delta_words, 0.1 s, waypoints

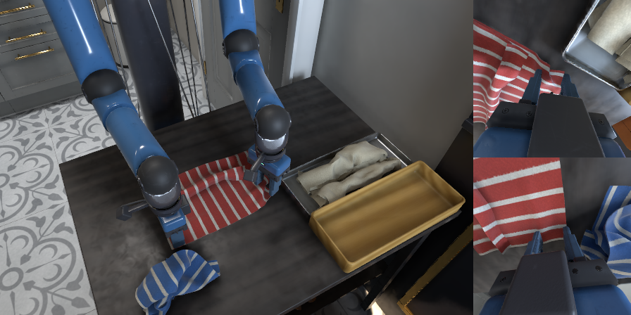R -152 769 426, 1 100 0, 46 0 -89, 42. L 73 762 564, 0 100 0, 73 0 -68, 40. Base. Camera 790, 0 76 65, 100 1 0

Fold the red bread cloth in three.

R down 3 tipaway 0 L down 8 tipaway 0 B500500500
